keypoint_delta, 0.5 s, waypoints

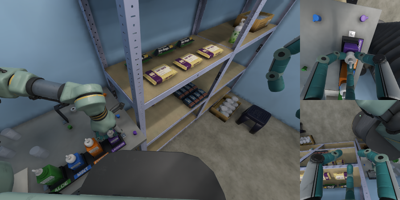R 227 129 118, 0 100 0, -100 0 -5, 45, tips 0 -31 147, 26 15 146, -26 15 146. L -177 496 232, 0 100 0, 97 0 -24, 23, tips 0 21 145, 16 -10 144, -17 -9 144. Base. Camera 1444, 0 76 65, 100 0 0

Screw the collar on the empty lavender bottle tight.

R500500500505500500496500500t500500500i500500500m500500500 L500501501476501487524501510t500486494i483512490m520509489 B500500500
